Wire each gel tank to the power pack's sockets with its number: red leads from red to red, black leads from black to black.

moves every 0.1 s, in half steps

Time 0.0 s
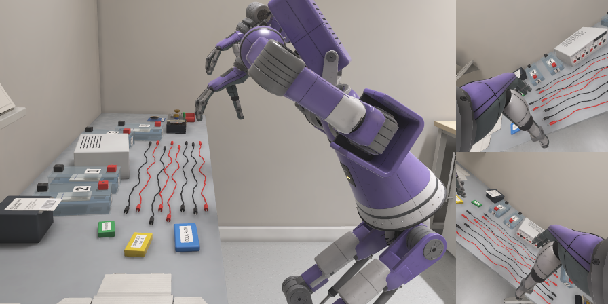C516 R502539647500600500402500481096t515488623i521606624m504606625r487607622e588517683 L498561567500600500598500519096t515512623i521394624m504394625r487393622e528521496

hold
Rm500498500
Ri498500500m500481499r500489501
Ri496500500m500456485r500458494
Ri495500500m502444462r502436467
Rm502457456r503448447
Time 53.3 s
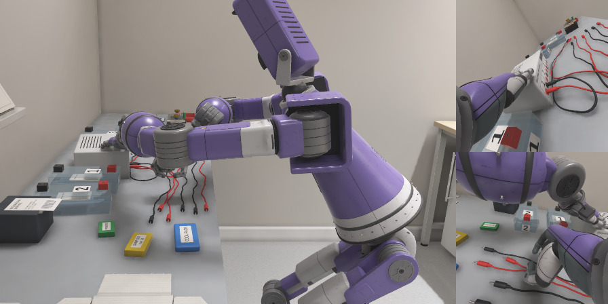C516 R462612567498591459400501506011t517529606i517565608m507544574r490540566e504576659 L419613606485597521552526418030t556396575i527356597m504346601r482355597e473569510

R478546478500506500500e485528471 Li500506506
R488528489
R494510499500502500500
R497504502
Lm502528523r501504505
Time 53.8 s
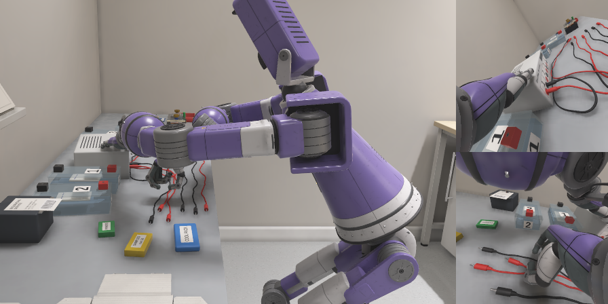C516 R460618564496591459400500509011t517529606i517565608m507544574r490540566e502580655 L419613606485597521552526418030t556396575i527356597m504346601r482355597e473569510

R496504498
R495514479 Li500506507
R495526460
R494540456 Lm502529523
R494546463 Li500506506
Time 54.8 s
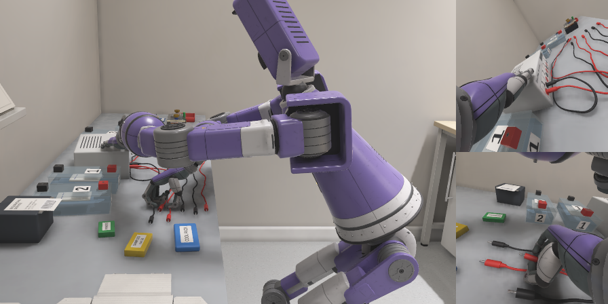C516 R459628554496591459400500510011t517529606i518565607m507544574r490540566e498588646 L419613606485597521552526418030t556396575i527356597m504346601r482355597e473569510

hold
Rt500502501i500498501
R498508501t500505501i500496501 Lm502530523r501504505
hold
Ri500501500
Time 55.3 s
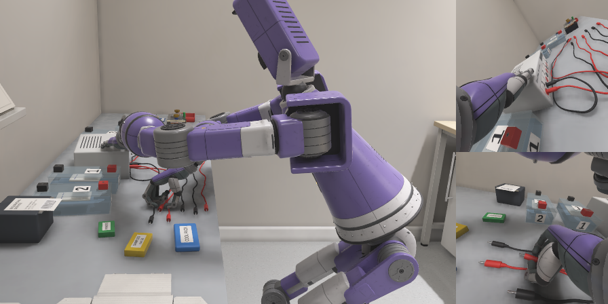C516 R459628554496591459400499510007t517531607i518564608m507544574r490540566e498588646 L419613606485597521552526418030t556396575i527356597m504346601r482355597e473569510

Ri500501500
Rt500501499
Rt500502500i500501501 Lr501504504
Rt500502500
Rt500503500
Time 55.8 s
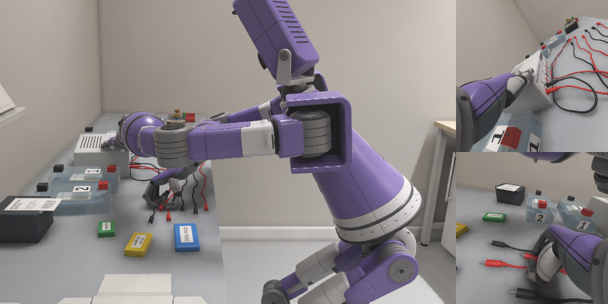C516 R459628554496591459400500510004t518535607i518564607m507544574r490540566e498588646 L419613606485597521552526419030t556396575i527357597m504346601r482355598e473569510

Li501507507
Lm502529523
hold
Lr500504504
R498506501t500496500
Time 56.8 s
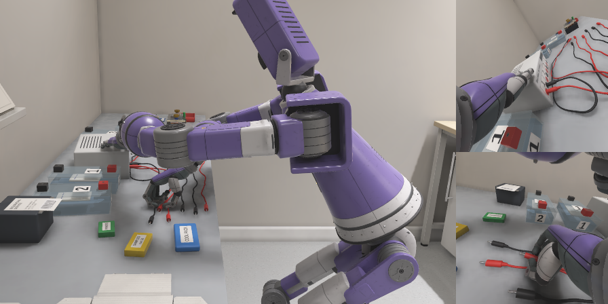C516 R459628554496591459400500510001t518537606i518562608m506544574r491540566e498587646 L419613606485597521552526418030t556396575i527356597m504346601r482355597e473569510

Ri500495500
Ri500499500 Lr500504505
Rt500498499i500498499r500500499 Li500506506
hold
Rt500497499i500500499 Li500505505
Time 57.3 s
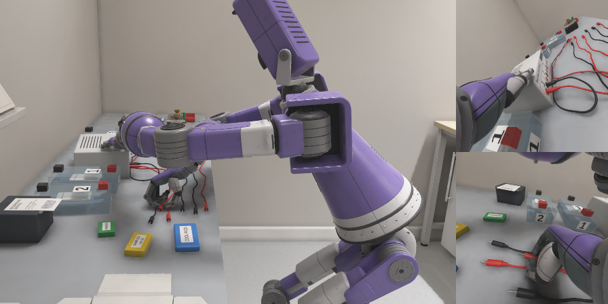C516 R459628554496591459400500509000t518537606i518560608m506544574r490540566e498587646 L419613606485597521552526418030t556396575i527356597m504346601r482355597e473569510

Rt500495500i500503500 Li500506506r500504504
Rt499494501i499505501r500500501
R495502503t500495501i499505501
Ri499504501
Ri499504501 Lm501529523
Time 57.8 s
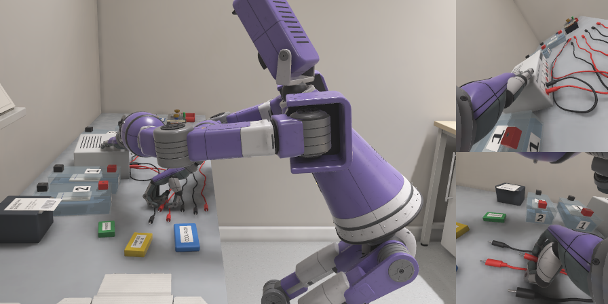C516 R459628554496591459400500509009t518530606i518564607m506544574r490540566e498587646 L419613606485597521552526419030t556396575i527357597m504346601r482355597e473569510

R497502502
R498496504
R498478511
R496464519i500499500
R498458533
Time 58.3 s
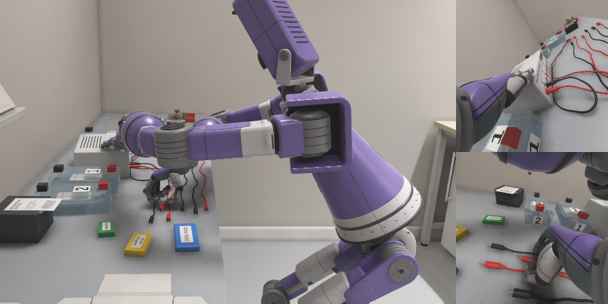C516 R459624556496591459400500510011t518529606i517567608m506544574r490540566e499585648 L419613606485597521552526418030t556396575i527357597m504346601r482355597e473569510

R501464540e513468537
R501472540i500499500
R498482533 Li500506507
Lr501504505
hold
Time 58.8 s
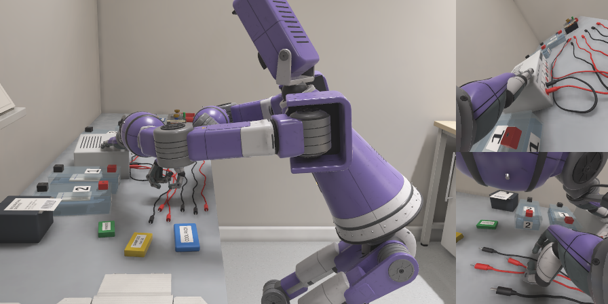C516 R460617564496591459400500510010t518529606i517566608m506544574r490540566e502580656 L419613606485597521552526418030t556396575i527356597m504346601r482355597e473568510

hold
Li500506506r501504504
R497502502
Lm502528523
R497500502
R497500502
Lm502529523
Li500507507
hold
Lm502530523
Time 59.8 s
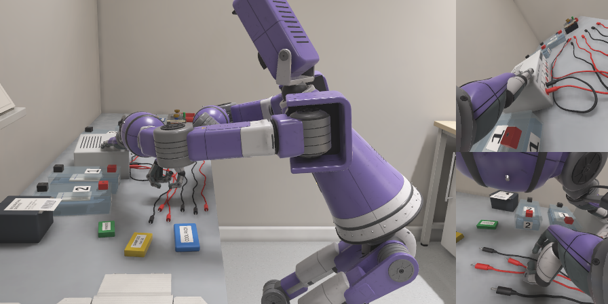C516 R460617564496591459400500509010t518529606i517566608m506544574r490540566e502580656 L419613606485597521552526418030t556396575i527356596m504345600r483355597e473568510

R503496483500494500500
R512490461500484500500
R519488442500478500500 Lr500504505
R519494434500474500500e470496460
R514508445500482500500e477502465 Li500507507
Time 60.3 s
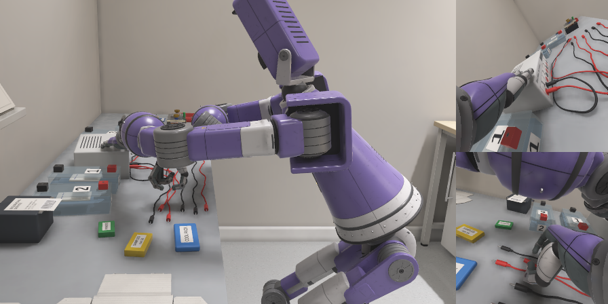C516 R464615553502591460400500496010t518529606i517566608m506544574r490540566e497579649 L419613606485597521552526419030t556396575i527357597m504346601r482355597e473569510

R506524459499490498500 Lm502529523r500504504
R501524480 Lr500503503
hold
Li500507508m502528523r500504504
hold
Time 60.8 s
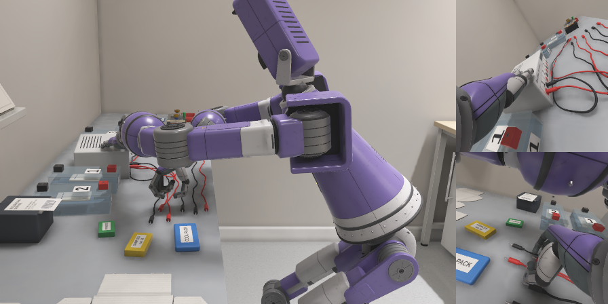C516 R465618548504591459400500491010t518529606i517566608m506544574r490540566e495582645 L419613606485597521552526419030t556396575i527357597m504346601r482355597e473568510

R496502501 Li500507508
R499510484
R503520462 Li500507507
R505534451
R504546456498500501500 Lm501529523
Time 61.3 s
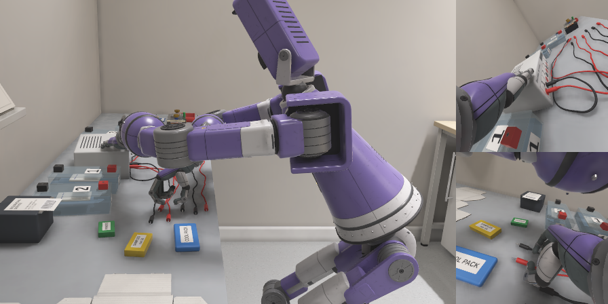C516 R466621541504591459400500491010t518529606i517566608m506544574r490540566e493585639 L419613606485597521552526418030t556396575i527356597m504345600r482355597e473569510

R501546473e498526472
R498538487e501516487 Lm501530523
R495524496 Li500507508r501505505
Lm502530523
hold
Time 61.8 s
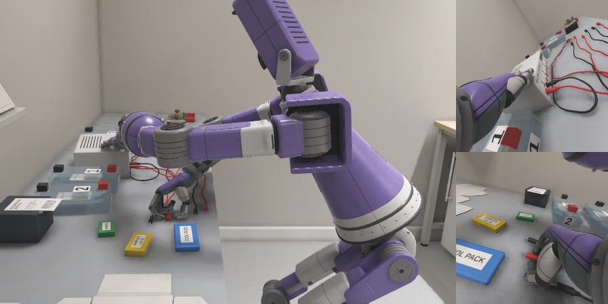C516 R467629537503591459400499491010t518529606i517565608m506544574r490540566e493589635 L419613606485597521552526418030t556396575i527357597m504346601r482356598e473569510

Ri500499500 Li501506506r501505505
Rt499500500
Rt499503500i500496500 Lm502529523r501505506
Rt500504500i501495500 L504550492i500507507r500504505
Rt500504500i501495500 Lr500505506
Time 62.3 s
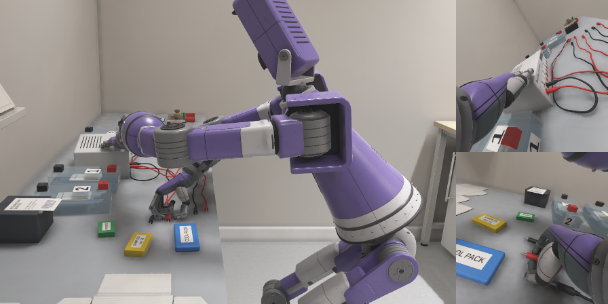C516 R467629537503591459400499491007t518531606i518563608m506544574r490540566e493589635 L419613606485597521552526418030t556396575i527357597m504346601r483355598e473569510

Ri501495500 Lr500504505
Ri500495500
Rt499502500i500495500
Rt500502500i500499500 Lr501503504
Rt500502499i501497498r500500499
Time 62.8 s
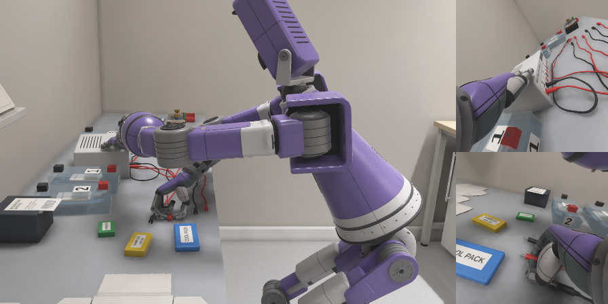C516 R467629537503591459400499491002t518534606i518558608m506544574r490540566e493589635 L419613606485597521552526419030t556396575i527357597m504346601r482355598e473569510

R498496504t501507496i502492495m501500497r500500497 Lr501504505
R499474510499504498500t501510494i502488493
R505446521498510497500t501507496i501492496m501500497r500500497
R511426541496520493500t500505498i500494498m500500497r500500497e496466522 Li500506506r500504503
R516414559495528489500i501494498m500500497e498458533 Lr500505504
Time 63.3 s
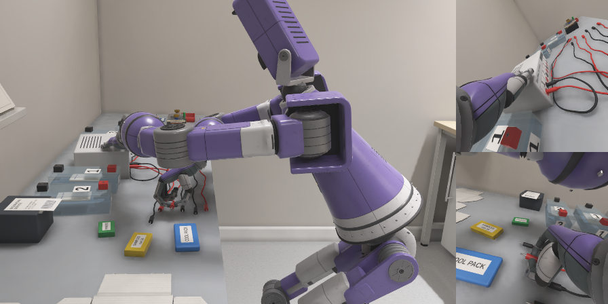C516 R468621540502591458400501496000t518535605i519556607m507544571r490540563e493585638 L419613606485597521552526419030t556396575i527357597m504346601r483355598e473569510

R514418575494532487500t500507497i501493497m500500497r500500497e506460542 Lr500504503
R513426583491534487500t501509496i502492495m500500497r500500497e515464550 Lr500503503
R507432592491536487500t501510495i502490494m500500497e523464559 Li500506506r500503502
R501442601493536486500t501511494i502489493m500500497r500501497e532466565 Lr500503501
R493454604493536486500t501513493i502488492m500500497e543470570 Lr500502500
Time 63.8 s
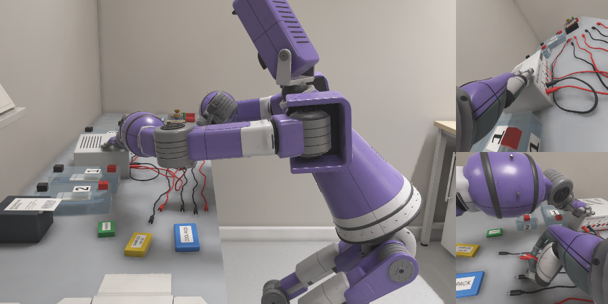C516 R472599562497587451405513529000t518535606i519556608m507544566r490541558e498576652 L419613606485597521552526419029t556396575i527357597m504346601r482355598e473569510

R486464611493536486500e556474576 Lr500501499
R478476614493536486500t502514492i500487492m500501498r500501499e565478575 Lr500503501
R471488611494536487500e567484568 Lr500499498
R466498610492536488500t502509495i500491495m500501499r500501499e571486563
R458506610492536488500t501506497i501494497r500501499 Lr500498498
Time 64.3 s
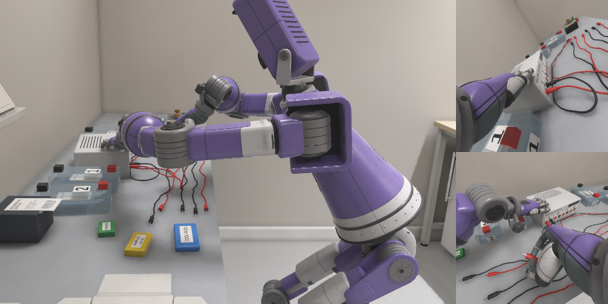C516 R467593591490584447421526556000t518535606i519556608m507545563r490542556e515571670 L419613606485597521552526419030t556396575i527356596m504345600r482355595e473569510

R455518608491536487500 Li500507508r500500502
R448526605493536486500 Lr500500502
R444536600494536487500 Lr500501503
R441542595492536488500 Lm502530524
R440550586492536488500t501507497i502492496
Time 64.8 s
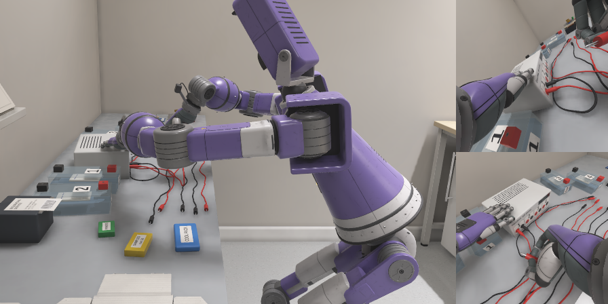C516 R456599615483582445444538574000t518535606i519556608m507545563r490543556e527571677 L419613606485597521552526419030t556396575i527356596m504345600r482354596e473569510

R436558580494536487500t501509496i502491495e498510497 Lr500502502
R430564571494536487500t501510495i502490494
R431564559493534490500t501512494i501489493
R434564545494530492500t501513493i502487492 Lr500502502
R439554531496522493500t502514492i501486491
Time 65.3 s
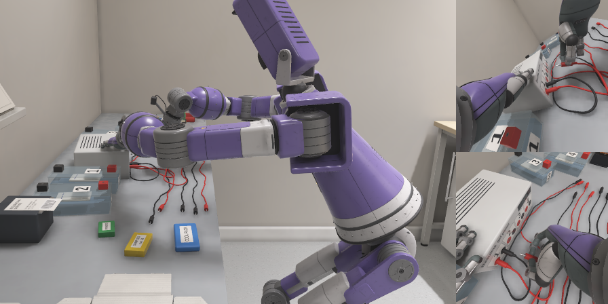C516 R438615634473580446476548584000t517535606i524555608m507545563r490543556e523576674 L419613606485597521552526419030t556396575i527356597m504345600r482354596e473569510

R446542517497514495500
R460530508 Lr501502503
R477516501502502499500t502513493i502487492
R491508501t501509496i501491495
Rt501506497i501494497 Lr500503503
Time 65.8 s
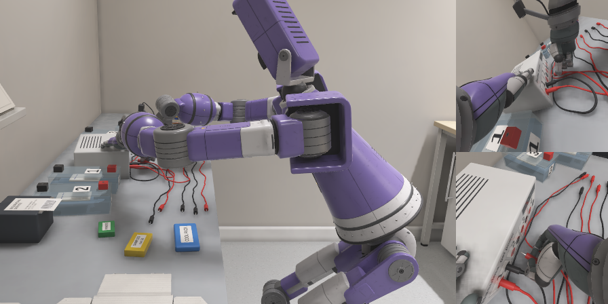C516 R430621637472580447482550585000t519535606i519555608m507545563r490543556e517578670 L419613606485597521552526419030t556396575i527356597m504345600r482354597e473569510

Lr500502503
hold
Lr500503503
R496504501 Lr501505505
hold
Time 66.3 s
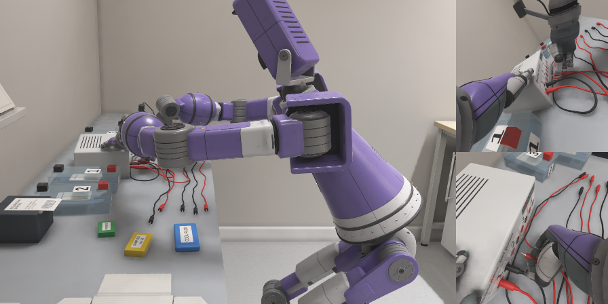C516 R430621637472580447482550585000t519535606i519556608m507545563r490543556e517578670 L419613606485597521552526419030t556396575i527356597m504345600r482354597e473569510

Lr500503503
Li501508507
hold
hold
R490504499499496496500 Li500509508
R486504497501490490500 Li500507507
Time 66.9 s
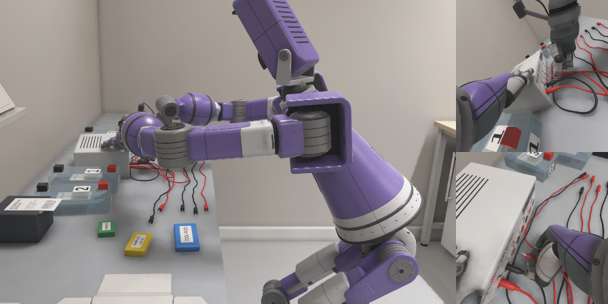C516 R430621637472580447482550585000t519535606i519556608m507545563r490543556e516578669 L419613606485597521552526419030t556396575i527357596m504345600r482355597e473569510

R487504495502488489500
R488502496502490492500 Li500506507r500503504
R487504499
R486504500 Lr500504504
R487504499 Li500508509r500503503
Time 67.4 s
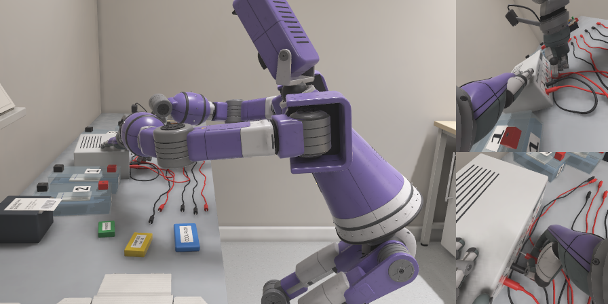C516 R427621635481582446479550584000t519535606i519556608m507545563r490543556e512578666 L419613606485597521552526419030t556396575i527356596m504345600r482355597e473569510

R487504499
R488504501 Lr500504504
R488502501
R491502501
Rt500507497i501493496
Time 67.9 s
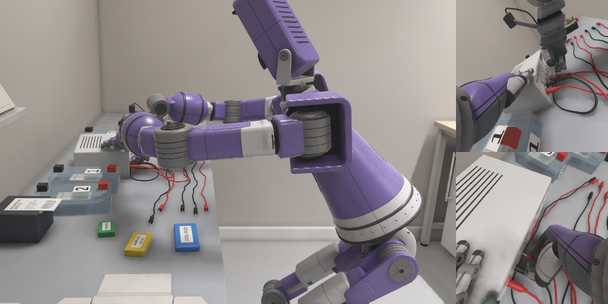C516 R426621635481582446479550584000t519535606i519556608m507545563r490543556e510578665 L419613606485597521552526419030t556396575i527356597m504346601r482355597e473569510

Rt500509496i501491495 Lr501504505
Rt501510495i502490494 Li500508508
Rt502514493i503487492
Rt503520488i505481486m500500501r500500501
R491502501t503523485i505478483
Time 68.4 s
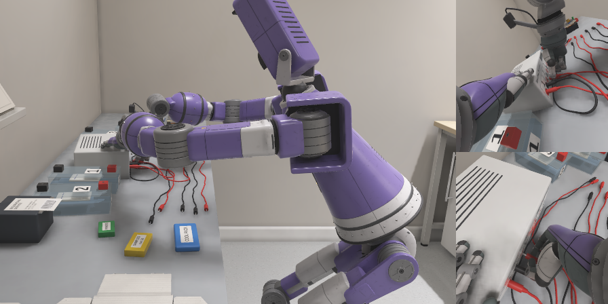C516 R426621635481582446479550584000t518536606i519556608m507545563r490543556e510578665 L419613606485597521552526419030t556396575i527357597m504346601r482355597e473569510

R489502502t503524485
R487500502
R483500500t504524484m500500499r500500499
R480502499t504523484i505477482
R480502499
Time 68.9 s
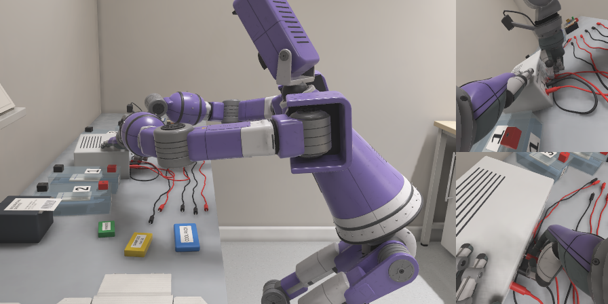C516 R424621635482582446479550584000t516536606i519556609m507545563r490543556e509578664 L419613606485597521552526419030t556396575i527357597m504346601r482355597e473569510

R478502496500500500500
R475502495 Lr500504504
R473502496 Lm502530523
R476502497
hold
Li501508507
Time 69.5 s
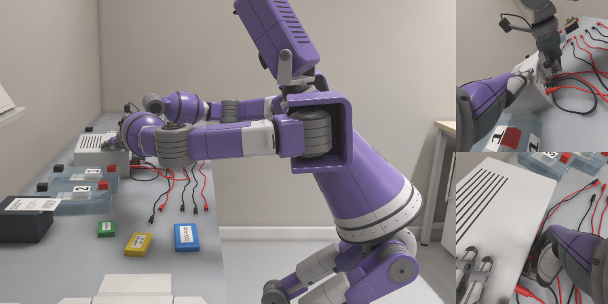C516 R422621635482583447480550584000t514536606i519556609m507545562r490543556e507578662 L419613606485597521552526419030t556396575i526357597m504346601r482355597e473569511

Lr501504504
Rt506522485i505478483
R486502497t505518489i504481487 Li501507507
R490502499t505514492i503485490m500501499r500501499e498492501 Lr501504505
R494502499t504509495i502489493
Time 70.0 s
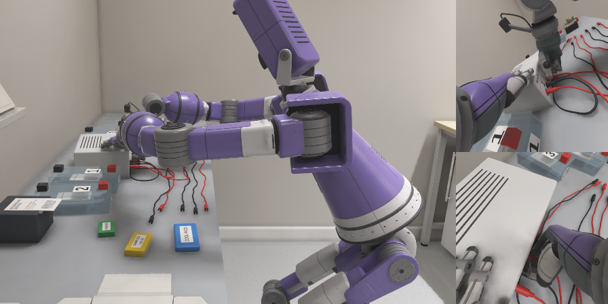C516 R422621635481582447480550584000t515536606i519556609m507545562r490543555e507577662 L419613606485597521552526419029t556396575i527357597m504346601r482355597e473568511

R498502501t504506497i502492495 Li501507508
R498502501t503505498i501493496 Lm502529523r501504504
R497502499t501504498i499494496m500499501r500499501
Rt501503498i500495497
R497504499i500495497m500499502r500499502
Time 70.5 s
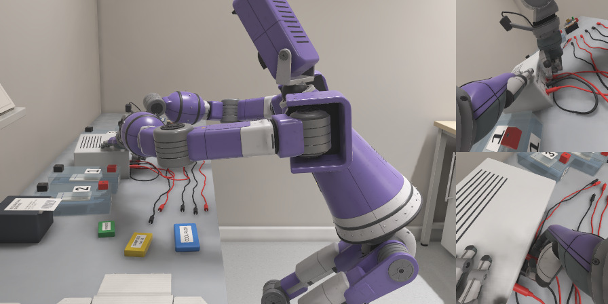C516 R423620635481582446479550584000t517535606i519556609m507545562r490543555e508577663 L419613606485597521552526419030t556396575i527357597m505346601r483355598e473568510

Rt500502499i500496498m500499503r500499503
Rm500499504r500499503
Rr500499503 Lm502530523
Rm500500503 Li500507507
Ri501497498r500499502
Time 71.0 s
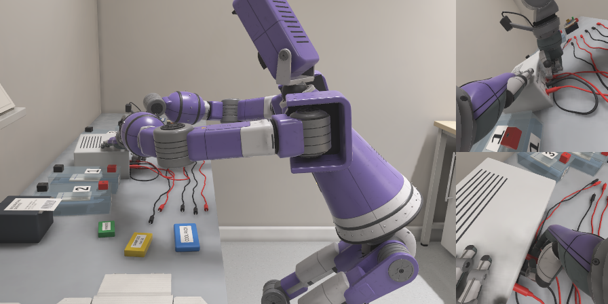C516 R423620635481582446479550584000t517535606i518556609m507544566r490542559e508577663 L419613606485597521552526419030t556396575i527357597m505346601r483355598e473568510

R497504499499500498500t500501500i500498499m500500501r500500501 L503536493r500503504
Rt500499500i500499500m500500499r500500499 L502514496
Ri500501500 L502486492485500488500
Rt500498500i500502500 L504460481499500498500m501527520r500502502
Rt500498500i500503500 L508444454504500499500i499499499m501525517r500498498
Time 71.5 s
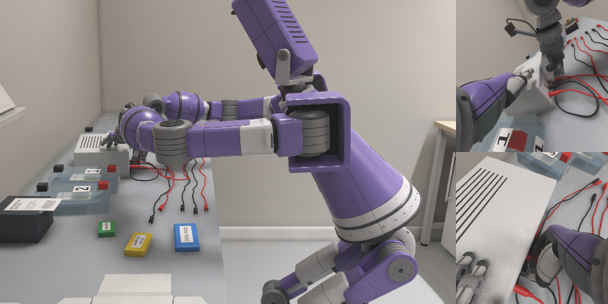C516 R423621635482582446480551584002t517533606i518557609m507544567r490542559e508577663 L419608605486597521552525418018t556396575i527363604m506362616r483358601e473566509

Rt500496500i499504500 L512438422501498494500i500494494m500516509r500497496e505466425
R505484504t500493500i499507499m500500503r500499503 L514448403498498487500m499488493e512468415
R516458509501496502500t500496500m500500505r500499505 L517462392499498484500i500496495m498477485e519478410
R525448488503488505500t501500500m500500506r500499505 L517474390499500484500i500498498m498477483e528490409
R532460452504476509500i500501500r500500504 L518480387499500484500m499487489e531494414
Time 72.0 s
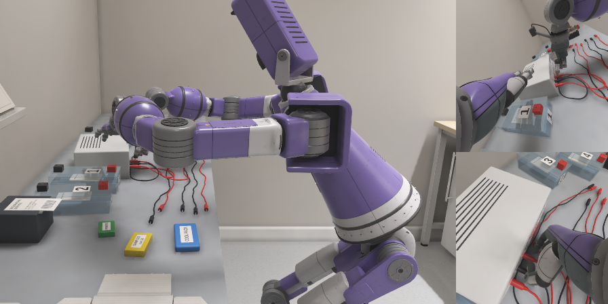C516 R426614635483582446476550583012t517527606i517565608m507544571r490540563e510575666 L423596581493597522555522420025t556396575i527357597m504355611r483355598e476561486

R532476423506468513500m499500503 L516484388502498484500m500492492e535496419
R530488415507466514500r500500502 L518486387502498484500m500495494
R527494414506466513500 L518486387500498486500
R528498413505464514500 L517488385500500486500m500498498
R528500416505464514500e492502491 L516488388500500486500
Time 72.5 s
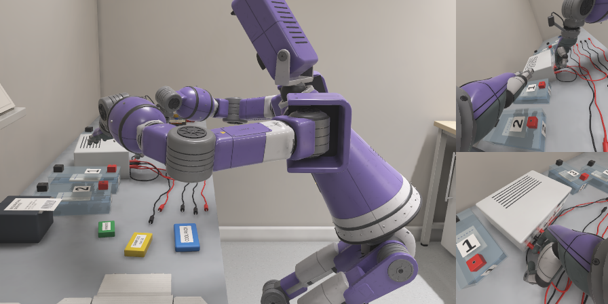C516 R433610613489584447446540574010t517529606i518565608m506544574r490540566e511576666 L427592551505597523559516420029t556396575i527356597m504347602r483355598e487561466

R526500417506464513500 L516488388500498486500
R526498417506464513500 L516488388500498486500
R527502414506464513500 L516490388502498484500e546494454
R527502414505466514500 L517488390501498487500e541488460
R528500413506466516500 L516488388501498487500
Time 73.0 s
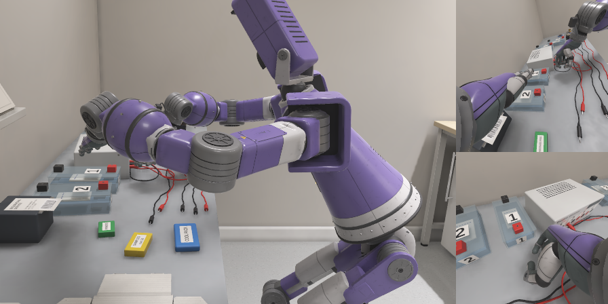C516 R441610591495586449420527554010t517529606i518565608m506544574r490540566e507578662 L432589522516596524561509422030t556396575i527356597m504346602r483355598e499560453

R528502416507466514500 L516490388500498486500
R527500414507464514500 L516488388500500486500
R527502414505464514500e475504466 L516488391500500486500
R527504414505464514500e475502466 L515488393501498487500
R527506414506464513500 L514488406501498490500
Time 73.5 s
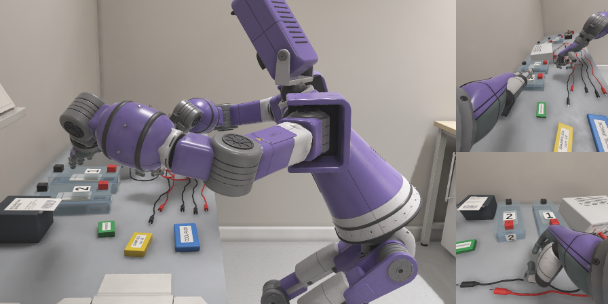C516 R448611569499589453405513527010t517529606i518565608m506544574r490540566e500580653 L436585493527593525563503422030t556396575i527356597m504346602r483355597e506559447

R528510413506464513500 L512492422499500491500
R526512417505468514500 L507496449498500494500
R524520421505470514500 L503498479
R517524433504476509500e482512459
R511528449503486505500e487510466
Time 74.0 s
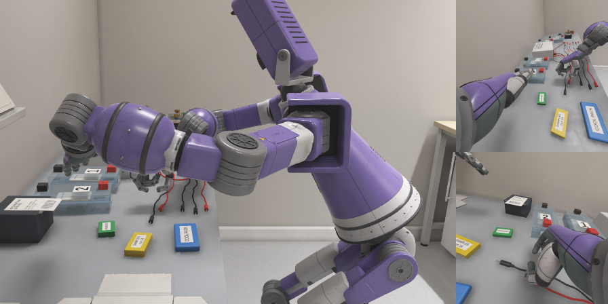C516 R454615548502591459400502499010t517529606i518565608m506544574r490540566e494584641 L438584481531592525564500423030t556396575i527356597m504346602r483355597e507558446

R504520471499494503500
R502510489
R502502499500500500500
hold
hold
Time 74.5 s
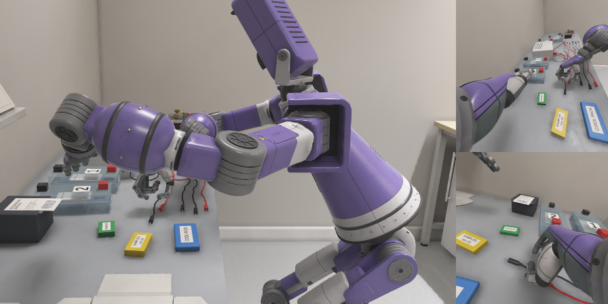C516 R455618544502591459400500497010t517529606i518565608m506544574r490540566e493585638 L438584481531592525563500423030t556396575i527356597m504346602r483355597e507558446

R500508486
R501520463
R504534452
R504544456
R501542473
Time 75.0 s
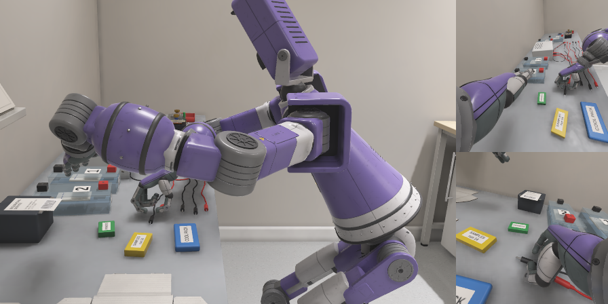C516 R455624535502591459400501497010t517529606i518565608m506544574r490540566e492589631 L438584481531592525563500423030t556396575i527356597m504346602r483355597e507558446

R500536486e502514489 L500500500
R499524496
hold
hold
Rt500503500i500497500
Rt500504500i500495500
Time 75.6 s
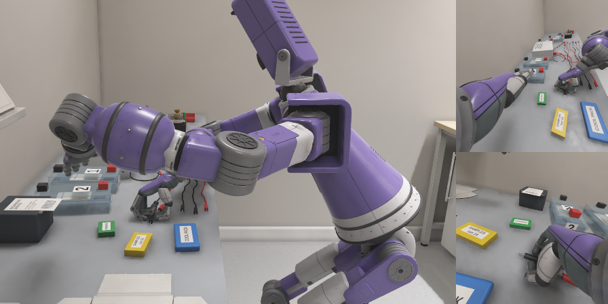C516 R455629534502591459400500497009t518530606i518565608m506544574r490540566e492591629 L438584481531592525563500423030t556396575i527356597m504346602r483355597e507558446

hold
Rt500503500i501495500 L499500506
Ri501495500 L496504529499500503500
L490506560499502506500e495496503
Ri499500500 L487510588497502507500
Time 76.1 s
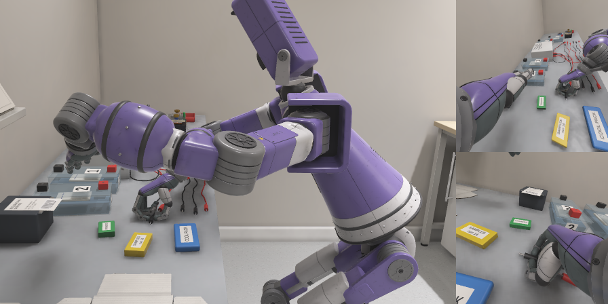C516 R455629534502591459400500497002t518534606i519558608m506544574r490540566e492592629 L437585487529592525563500422030t556396575i527356597m504346602r483355597e507558447

R500496500t500502498i500496498m500500499r500500499 L486510604497502509500
R498476508500502500500t501508496i502492495m500500497r500500497 L484510609498502511500
R497450521499508498500t501510495i502489494 L484510612498502511500
R491434547497520495500t501505498i501495497m500500497r500500497 L484508609498502511500
R486426572494530492500i500495498m501500497r500500497e501464545 L484508609498502511500e464498532
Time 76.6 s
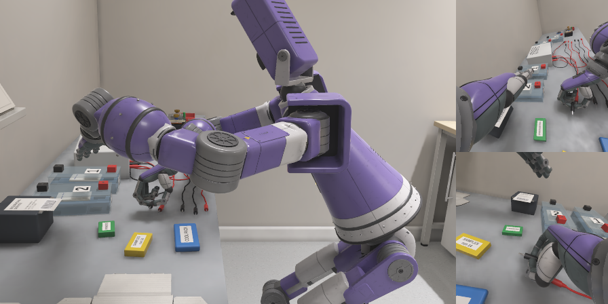C516 R454618540500590457400503507000t518535605i519556607m506544570r490540563e492588632 L433588518521596521561504421030t556396575i527356597m504346602r483355597e500559452

R484430590493536490500m500500497e509464557 L486508611498502511500e460496537
R483442596492536488500t500507497i501494497m500500497r500500497e516470559 L486508608498502511500e459496542
R481452604492538488500t500508496i501492496m500500497r500500497e524476564 L484512612496502512500e454500550
R481464607492538488500t501509496i502491496m500500497e529480565 L483510608496502512500e455498555
R480472610493538490500t501508496i501492496m500500497r500501497e535484563 L484510609498502511500e455496559
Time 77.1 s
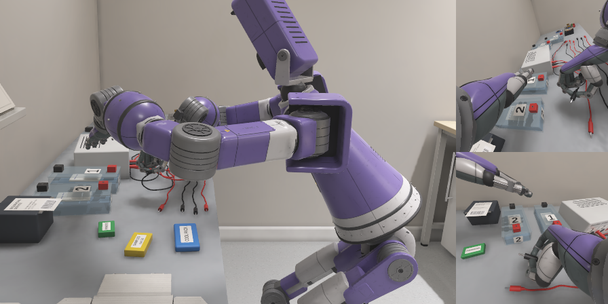C516 R450606564494588452407513535000t517535605i519556607m506544566r490540559e497581648 L429590544513598518559507420030t556396575i527356597m504346602r483355597e488559464

R478480614493538490500t501507497i501493497m500500497e540486562 L486510611499502513500e455496566
R479488613494538487500t501505498i501495498m500501498e542486559 L484510609499502513500e456496571
R479494613494538487500r500501499e544488555 L484512609496502512500e458496577
R479498615492538488500i501495497m500501499e546490551 L483514610496502512500e462496583
R479504613493536490500r500502499e546492546 L485516607498502511500e468498584
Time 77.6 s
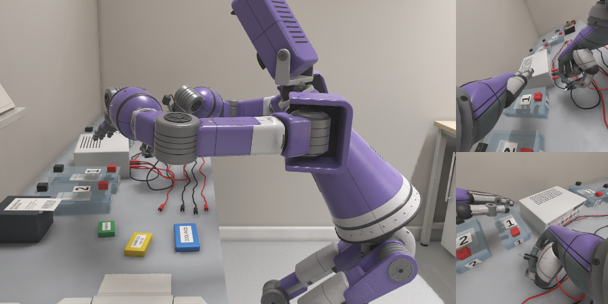C516 R444603596485585450429526565001t518535606i519556608m506545563r490542556e508578663 L424594576502599515556511418030t556396575i527356597m504346602r483355597e477557484

R479510615493538490500e545492542 L484518609498504511500
R479516613493538490500e540490534 L485522607496502512500
R480524610493538490500 L486530601498502511500
R479528608493538490500 L488536590499502510500
R478538604492538488500 L491544562498502508500
